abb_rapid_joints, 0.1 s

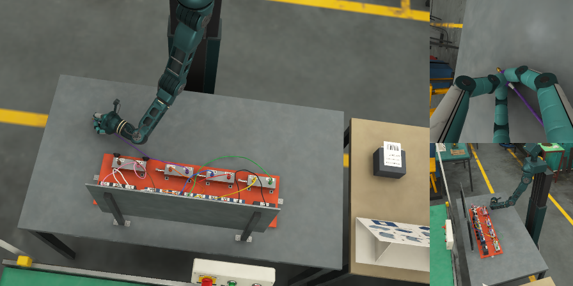R joints 34 17 51 -95 -84 -68, 276 -405 25, -36 -70 -61, 28 55 -79, 1, tips 0 0 148, 11 7 151, -11 7 150. Torso joints 773. Base. Camera 1149 25 1927, -39 4 -92, -3 100 6
MoveAbsJ [34.3,16.8,51.4,-94.6,-84.3,-67.8], vmax, fine, tool0;
g_MoveTo 1.2;
Set_thumb [0.0,-0.1,147.8];
Set_index [11.5,6.6,150.5];
Set_middle [-11.5,6.6,150.5];
Set_torso [772.8];
Set_base [0.0,0.0,0.0];

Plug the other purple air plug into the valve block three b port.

MoveAbsJ [32.2,13.2,64.5,-92.0,-85.5,-77.5], vmax, fine, tool0;
g_MoveTo 16.0;
Set_thumb [0.0,14.6,137.0];
Set_index [-15.3,-8.3,130.3];
Set_middle [14.4,-8.6,130.8];
